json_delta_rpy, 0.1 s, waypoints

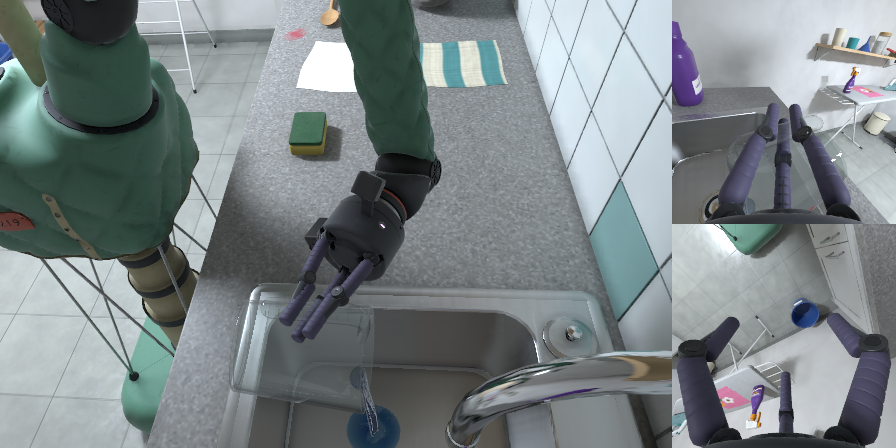R 494 40 280, 0 0 -100, 0 100 0, 102. L 425 498 214, 90 -43 5, -37 -72 59, 15. Camera 634 577 618, -63 -11 -77, -8 99 -8

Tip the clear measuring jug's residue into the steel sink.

{"right": {"position": {"x": -0.2, "y": -0.3, "z": 0.1}}, "left": {"position": {"x": -0.7, "y": 62.0, "z": 6.0}, "rotation": {"roll": -20.2, "pitch": 0.1, "yaw": 0.3}, "grip": 0.00}}
